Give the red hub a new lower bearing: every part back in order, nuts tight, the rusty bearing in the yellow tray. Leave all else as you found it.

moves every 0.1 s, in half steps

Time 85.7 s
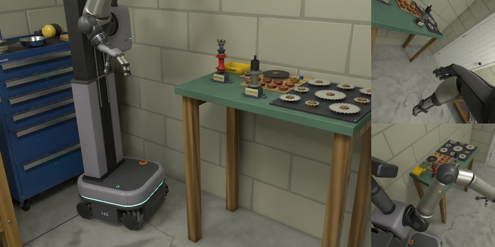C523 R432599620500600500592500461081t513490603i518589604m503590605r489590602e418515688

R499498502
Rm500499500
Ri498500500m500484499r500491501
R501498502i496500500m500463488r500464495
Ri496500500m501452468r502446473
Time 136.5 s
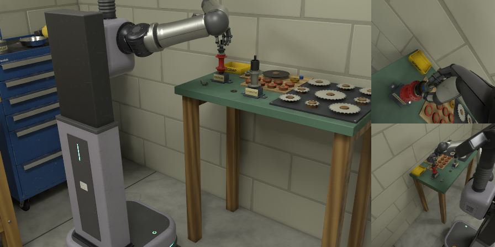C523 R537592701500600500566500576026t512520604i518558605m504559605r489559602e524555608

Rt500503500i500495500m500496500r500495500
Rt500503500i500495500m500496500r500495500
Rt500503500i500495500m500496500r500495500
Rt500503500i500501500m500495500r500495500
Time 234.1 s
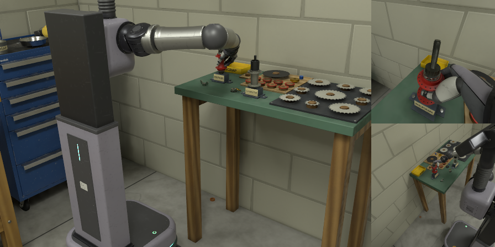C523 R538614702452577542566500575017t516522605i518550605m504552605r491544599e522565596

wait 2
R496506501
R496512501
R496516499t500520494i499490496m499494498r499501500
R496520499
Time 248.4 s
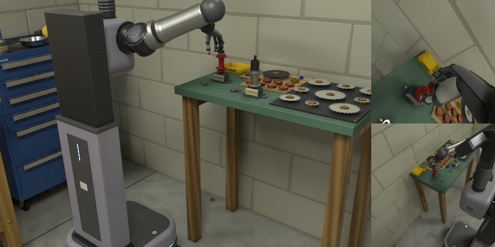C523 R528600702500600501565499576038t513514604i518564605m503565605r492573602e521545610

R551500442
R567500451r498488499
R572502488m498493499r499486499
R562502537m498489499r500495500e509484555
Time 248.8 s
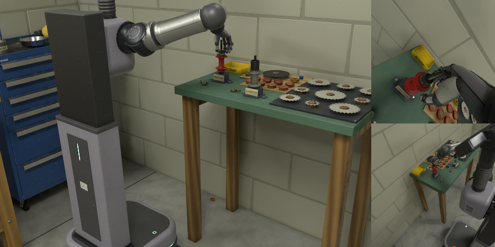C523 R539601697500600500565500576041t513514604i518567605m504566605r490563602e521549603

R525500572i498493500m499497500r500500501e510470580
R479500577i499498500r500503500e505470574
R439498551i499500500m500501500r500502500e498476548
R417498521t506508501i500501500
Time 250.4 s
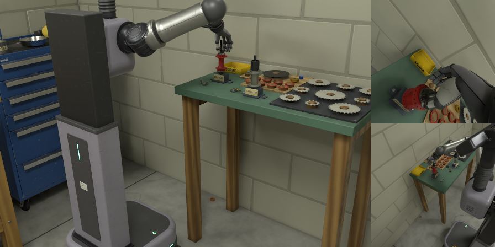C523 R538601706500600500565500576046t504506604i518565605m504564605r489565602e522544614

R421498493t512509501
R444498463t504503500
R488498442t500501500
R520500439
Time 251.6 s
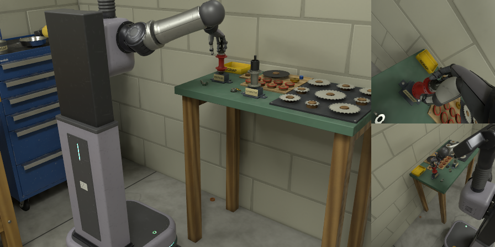C523 R532600699500600501563499578045t512513605i518566606m507575606r488571602e521547604

R566504440498514501500m494495498r499478496
R577508425498526501500m496490498r500492498
R575514422498536501500i496490500m498494499r500508502
R563516435500542500500m501500501r501512503
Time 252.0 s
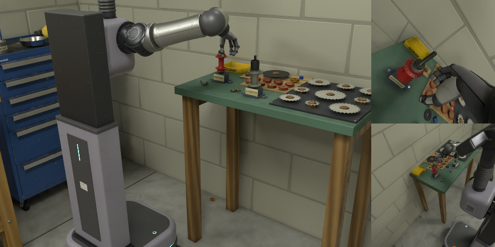C523 R544602686499600500573500568043t512511605i518568605m501565604r489560601e520553596

R548520452499546498500i500499500m502502501r501511502
R537526461499546498500
R534528464499546498500e502518494
R531532465500546500500
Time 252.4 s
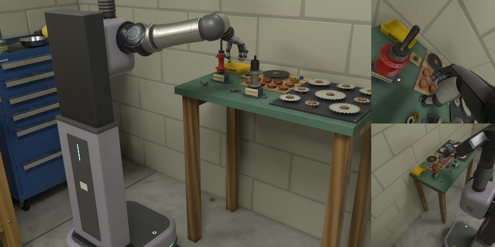C523 R551606680500600500589500546044t512511605i518567605m503567605r490568602e519557594

R531534467500546500500
R531534467500546500500
R531532467498546499500
R529532467498546499500
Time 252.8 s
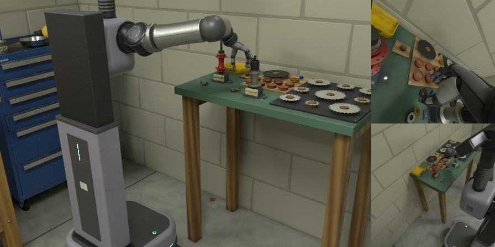C523 R556612674500600500598500521044t512511605i518567605m503567605r490568602e520558595

R529532467500544500500
R529534467501544498500
R528534469501544498500
R527536471500546500500
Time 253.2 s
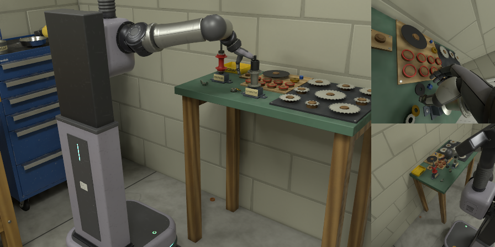C523 R561617669500600500600500498044t512511605i518567605m503567605r490568602e521558597

R522538475498538499500
R515538484
R507532492
hold
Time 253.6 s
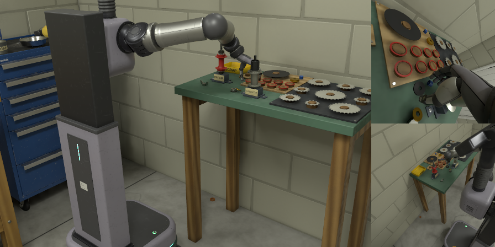C523 R564624666500600500598500481044t512511605i518567605m503568605r490568602e522557600

R498508499
hold
hold
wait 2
Rt500498500i499504500m500496498r500499500
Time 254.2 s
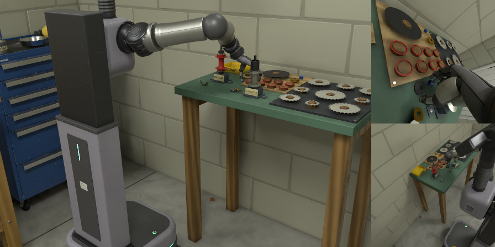C523 R564625666500600500598500481044t512511605i518567605m503567605r490568602e522557600

Rt500491501i498511501m501482490r500489497
Rt500484500i496517500m501472474r501470481
Rt501482498i496517498m501474466r502468464
Rt501487498m501486471r502478461
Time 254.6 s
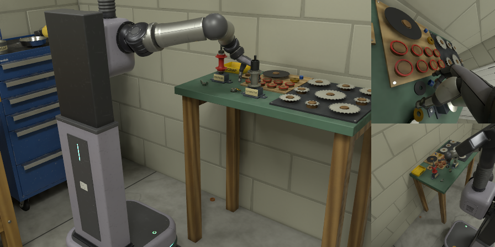C523 R564625666500600500598500481051t512500605i515581606m504545588r490547592e522557600

Rt500492498i498505498
Rm501498493
Rm500500495r500500495
hold
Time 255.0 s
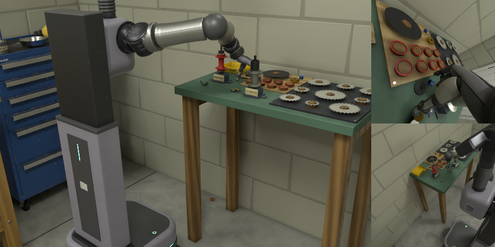C523 R564625666500600500598500481059t513489603i513587605m505536565r491533558e522557600

Rr500501497
hold
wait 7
R500502500t500509500i500493500
R500506500t500514497i500488494
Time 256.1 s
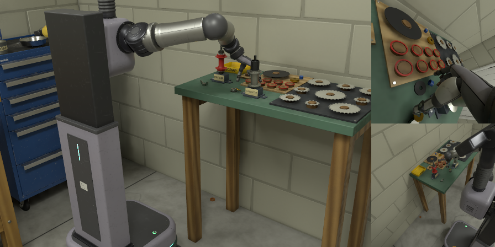C523 R564625666500600500598500481058t513491603i513586605m505536563r491534555e522557600

R502508501t500516490i500488492
R502510501502502501500t500513488i500489487
R502510501t500508493i500495495
R502510501t500509499i501490498m500500499r500500499
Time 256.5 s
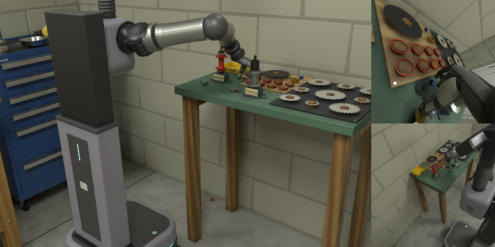C523 R565627666500600500598500481031t513510593i513570594m505536563r491534555e523558601

R502510501t500499499i500499498m501500500r500499500
R502510501t500505499i500495498m500500499
R500510500t501516496i502485495m500500498r500500498
R500510500t500498498i500501498m500500501r500500501
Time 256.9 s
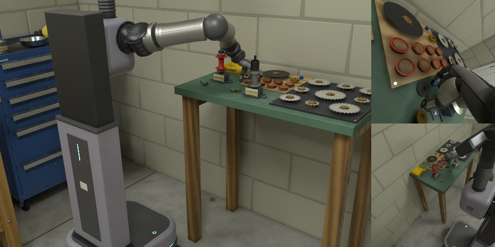C523 R565629666500600500598500481016t513519592i514559592m505537561r491534554e523558601

R500518500t500496498m500500501r500500501
R500526500t500491499i499510500
R498532501
R498532501
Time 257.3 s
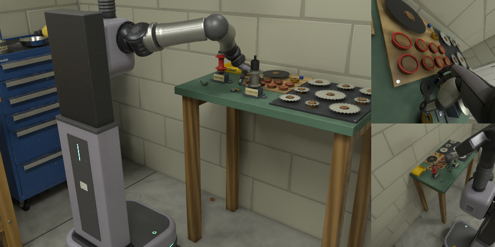C523 R566634666500600500598500481028t513511591i513568591m505537562r491533556e523558603

R498526499
R498518499
hold
hold
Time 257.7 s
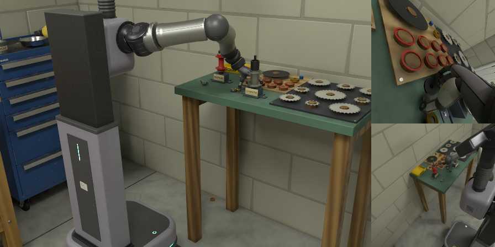C523 R565636666500600500598500481028t513511591i513568591m505537562r491533556e524559604

hold
Ri500499501
Rt500505500i500495501
hold
hold
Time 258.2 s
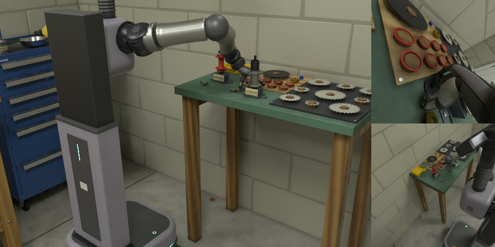C523 R566636665500600501598500480024t513514591i513565591m505537562r491533556e524559604

Ri501495500
Rt501501500i501495500
Ri501495500
R498502501t500498500i500499500
Rt500501499i500498499m500500499r500500499
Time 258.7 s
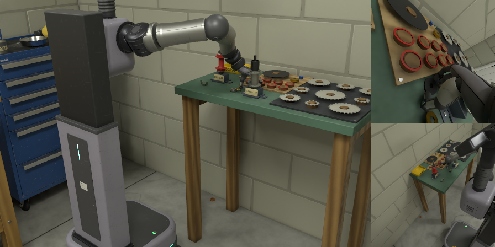C523 R566637665500600501598500480021t514515591i514561591m505537562r491533556e524559604

Rt499502499i500498499m500500497r500500497
Rt500504499i500496499
R498496501t500504500m500500497
R498488501m500500497r500500498
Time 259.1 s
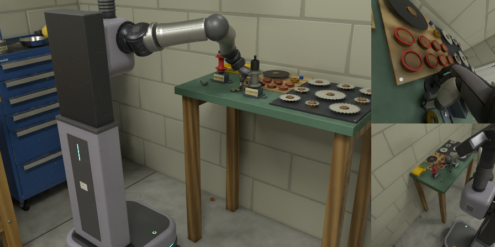C523 R566637666500600500598500481020t513516590i514561591m505537560r491533553e524559604

R498468501r500500498
R498444501t501504499i501495500m500500497r500500498
R498428501500490500500t501505498i501495499r500500498e489502467
R495426503500478500500t501505499i501495499m500500497r500500498
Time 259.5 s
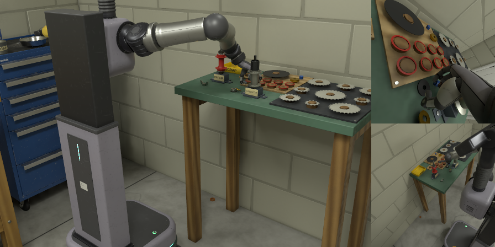C523 R566631666500600500598500481016t514519590i514557591m505537557r492533551e523558601

R494428505500464500500t500504499i500496499r500501498
R494434507500460500500t500501501i500498501m500500507r500500506
R494454505500470500500t500502501i500497502r500500506
Rt500503501i500497502
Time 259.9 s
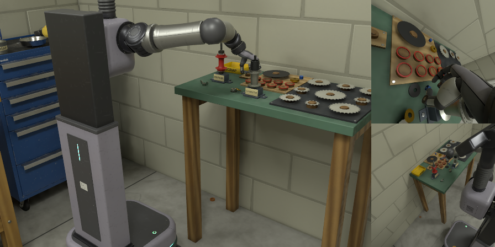C523 R565619666499600501600501502009t514523590i515553591m505536560r492533554e520560594

Rt501504501i501496501
Rt501504500i501495500
Rt501504500i501494500
Rt500503500i500495500
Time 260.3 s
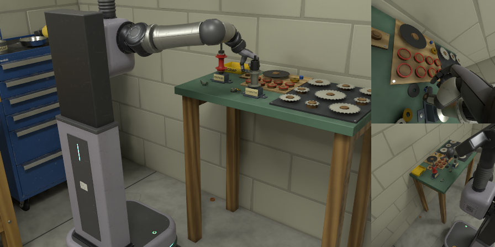C523 R565618666499600500600501504003t515527591i516548592m505537562r491534555e520561593

Ri500495500
Rt499503500i500496499
Rt500504500
Rt500505499
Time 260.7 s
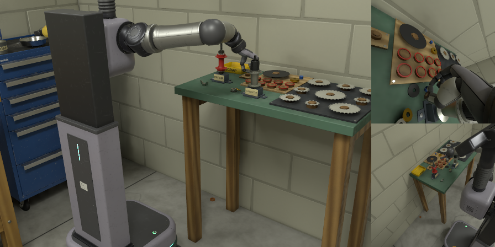C523 R565618666499600500600501504000t514530591i516543592m505537562r491534555e520561593

Rt500505500
Rt500505500
Rt500500499
Rt501502498i501496498m500500499r500500499
Ri501496498m500500498r500500498
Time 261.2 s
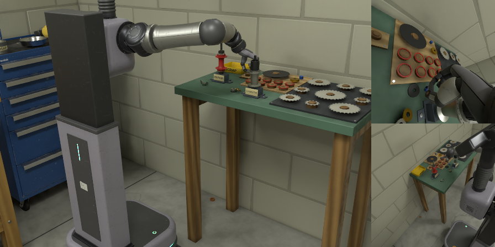C523 R565618666499600500600501504000t514533591i516543592m505537562r491534555e520561593

R498504501500506500500t500498500i500502500
R498512501500514500500t499489502i498514501m500500499r501500500
R499520502500520500500t498481501i497523500m500500501r500500502
R499522502498524499500t498481500i497521500m500500502
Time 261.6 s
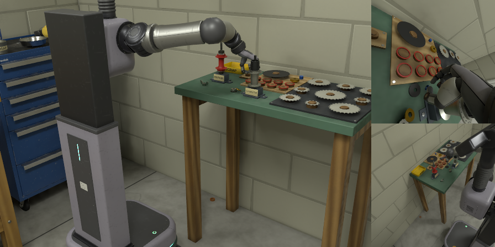C523 R565619667499600501600501498008t514524592i515554592m505537561r492534554e521560595

R499524502498524499500t499487499
R499522502501526498500
R498524501501526498500
R498524501500526500500
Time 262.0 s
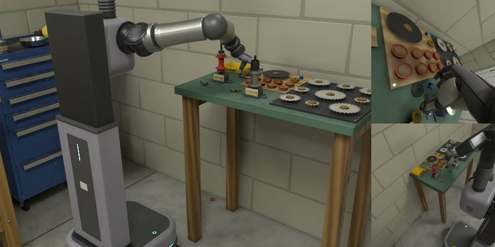C523 R565623667500600500599500485027t513512591i513566592m505537562r492534556e522557600

R498522501500524500500
R499522502498524499500
R499522502498524499500
R499524502498524499500
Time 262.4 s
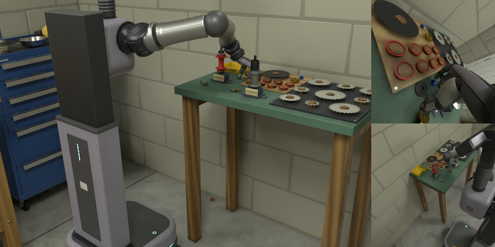C523 R565628667500600500595500469028t513512591i513567592m505537562r492534556e524556606

R498526501500518500500
R498528501
R498532499
R498532499
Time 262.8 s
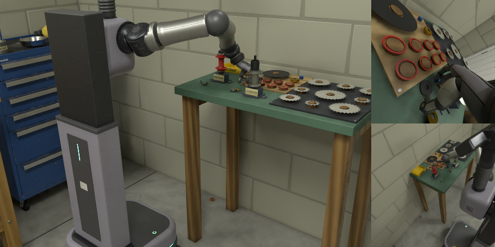C523 R565632667500600500592500461028t513512591i513567592m505537562r492534556e525556610

R498528499
R498520501
hold
Ri500501500
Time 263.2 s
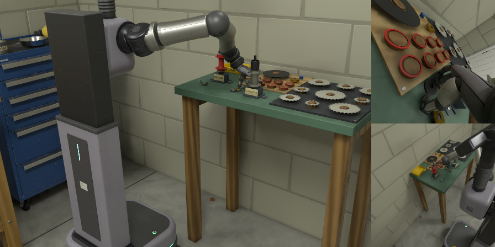C523 R565636667500600500592500461027t513512591i513567591m505537562r492534556e525557612

R498504499
hold
Rt500499500
hold
Rt501505500i501495501
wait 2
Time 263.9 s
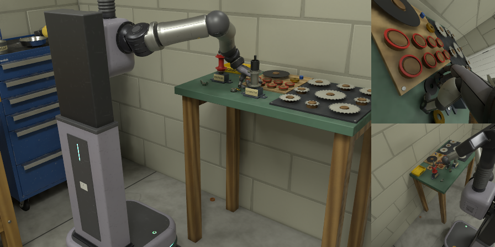C523 R565637667500600500592500461024t513515591i514565591m505537562r492534556e525557611

Ri500495500
Ri500495500
Rt500501500
Rt500498500i500499500
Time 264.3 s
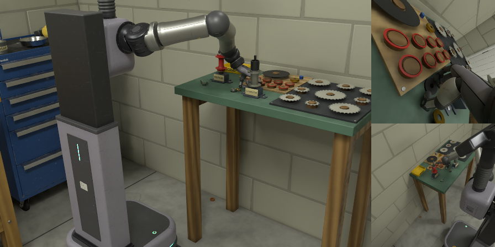C523 R565637667500600500592500461020t514517590i514561591m505537562r492534556e525557611

Rt500501499i501497499m500500498r500500498
Ri500497499m500500497
Rt500504500i500496500r500500497
R498498501m500500497
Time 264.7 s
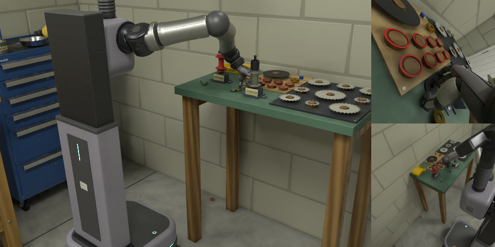C523 R565637667500600500592500461020t513517590i514561591m505537560r492534553e525557611

R498492501t500503500m500500497r500500498
R498486501t501504499i501495499r500500498
R498478501
R498474499t501505499i501494499m500500498r500500498
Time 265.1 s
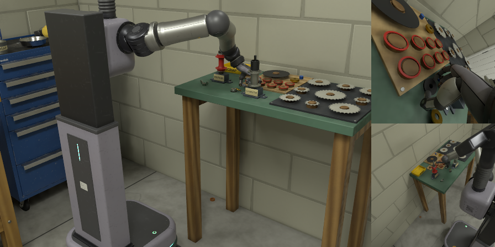C523 R565635667500600500592500461019t514517591i514560592m505537557r492534551e525556611

R498474499
R498476499m500500498r500500498
hold
R498492501t500505498m500500498r500501498
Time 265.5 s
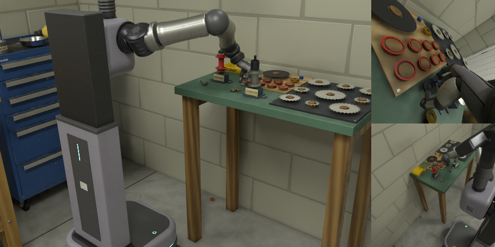C523 R565631667500600500592500461019t514517591i514560592m505537555r492534549e524555609

hold
hold
R498480501i501494497m500501499r500501499e498502491
R498464501e496500484
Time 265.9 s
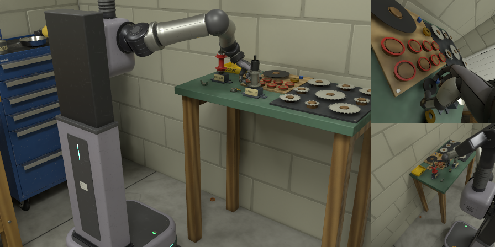C523 R565630667500600500592500461019t514517591i514560592m505537553r492535548e524555609

R493450504500490500500
R488444507500480500500
R484440512500468500500
R478440517500460500500
